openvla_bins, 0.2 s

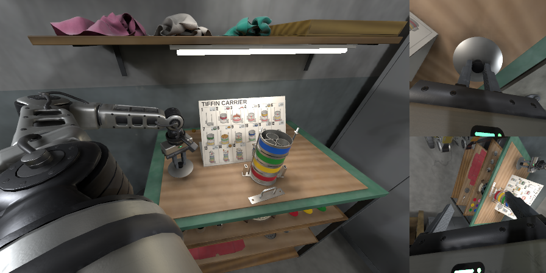R 309 164 -82, -26 42 87, -66 -73 16, 110. L -103 112 570, 0 81 58, -79 36 -50, 24. Base. Head 49 35. Camera 1353, 0 -81 -58

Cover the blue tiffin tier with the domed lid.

128 128 128 128 128 128 255 152 108 110 128 132 130 0 128 128 128 128 128
